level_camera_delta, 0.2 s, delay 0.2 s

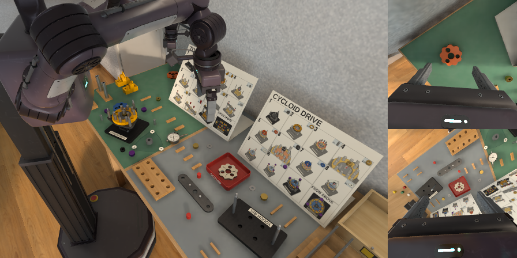R 32 469 607, 0 100 0, -19 0 98, 110. L -121 759 1388, -1 100 -1, 5 -1 -100, 92. Base. Camera 869, 0 68 73, 100 0 0

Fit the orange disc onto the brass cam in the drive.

R500500500500500500500 L500558501500500500500 B500500500
